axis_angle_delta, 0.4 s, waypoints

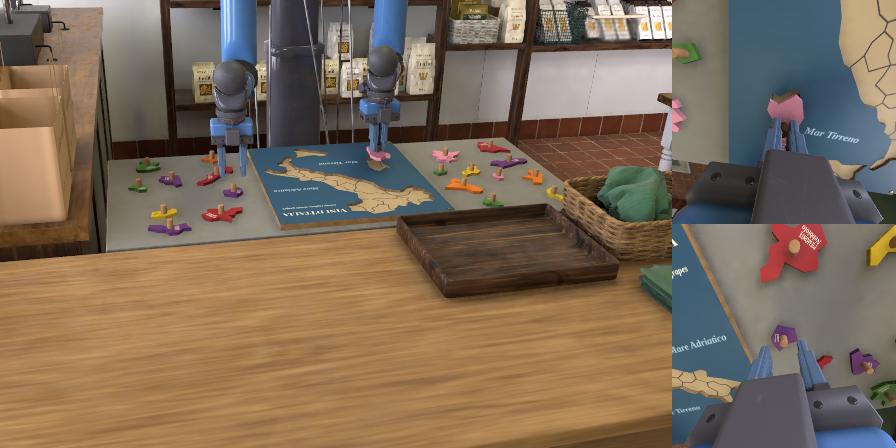R 406 -319 49, 0 0 -100, -18 -98 0, 37. L 346 80 50, 0 0 -100, -7 -100 0, 11. Base. Camera 2019 -691 719, -84 33 -44, 35 94 4

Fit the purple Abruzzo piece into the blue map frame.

right position: 0.1 0.1 -1.4; gripper: 2.8
left position: -0.1 -0.1 -1.2; gripper: 0.0
base: 0.0 0.0 0.0
